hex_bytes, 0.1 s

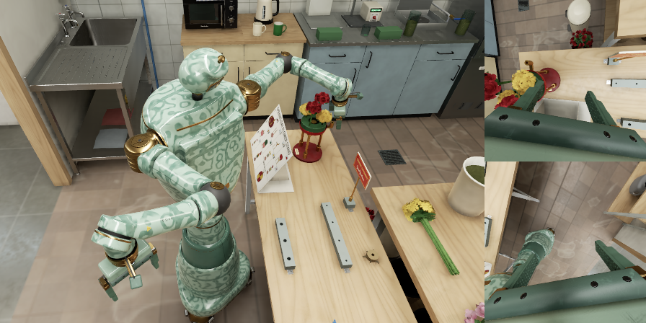R -256 805 393, 0 100 0, -70 0 -72, 110. L 468 925 1241, 21 95 21, -14 25 -96, 80. Base. Camera 2118, 1 70 72, 100 -2 0

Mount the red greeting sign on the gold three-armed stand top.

80080080080080080000085F8728167D67F18E64C5800800800
